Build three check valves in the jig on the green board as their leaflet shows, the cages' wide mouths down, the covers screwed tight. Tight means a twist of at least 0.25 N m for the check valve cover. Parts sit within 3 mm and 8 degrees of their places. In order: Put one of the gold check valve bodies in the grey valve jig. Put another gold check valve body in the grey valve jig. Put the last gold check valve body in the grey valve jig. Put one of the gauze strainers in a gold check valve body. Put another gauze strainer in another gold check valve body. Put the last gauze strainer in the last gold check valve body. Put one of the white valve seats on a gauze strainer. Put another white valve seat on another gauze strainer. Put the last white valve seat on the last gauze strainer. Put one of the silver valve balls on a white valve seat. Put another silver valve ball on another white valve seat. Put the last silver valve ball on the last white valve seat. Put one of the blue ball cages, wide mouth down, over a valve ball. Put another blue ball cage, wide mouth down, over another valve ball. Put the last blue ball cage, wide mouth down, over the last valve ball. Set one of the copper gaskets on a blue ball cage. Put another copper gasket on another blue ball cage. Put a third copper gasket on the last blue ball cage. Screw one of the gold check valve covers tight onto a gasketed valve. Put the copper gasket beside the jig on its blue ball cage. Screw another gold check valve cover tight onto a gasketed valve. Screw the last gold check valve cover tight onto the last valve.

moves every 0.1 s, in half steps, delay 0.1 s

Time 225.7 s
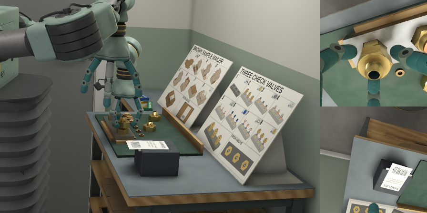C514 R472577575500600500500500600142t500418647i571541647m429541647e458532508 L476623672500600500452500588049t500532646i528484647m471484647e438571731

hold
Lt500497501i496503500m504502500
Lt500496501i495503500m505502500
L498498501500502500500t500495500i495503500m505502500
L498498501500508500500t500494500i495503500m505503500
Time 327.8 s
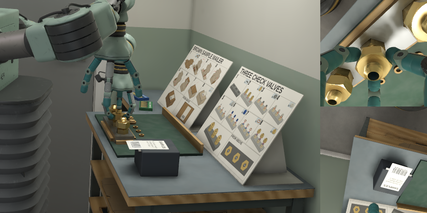C514 R472577575500600500500500600142t500418647i571541647m429541647e457532508 L470623692500600500517500599036t500526646i523487646m477487646e422565743

L498496499500662500500t500486495i485510493
L498496499499664498500
L498496499499664498500t500487495
L496496499499664498500
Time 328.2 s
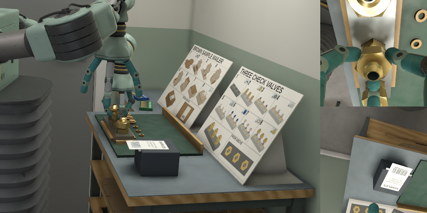C514 R472577575500600500500500600142t500418647i571541647m429541647e457532508 L470623692500600500586500551036t500525646i523487646m477487646e422562744

L498496499502664499500
L498496499502662499500
L498496499502662499500
L498496499500662500500e508472498
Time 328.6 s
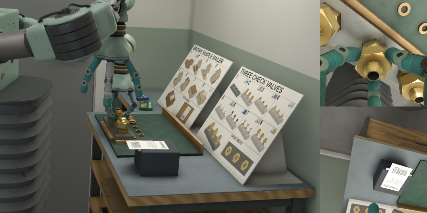C514 R472577575500600500500500600142t500418647i571541647m429541647e457532508 L470623692500600500594500467036t500525646i523487646m477487646e423559744

L498496499500664500500
L498496499500664500500
L498496499500664500500
L498496499500664500500
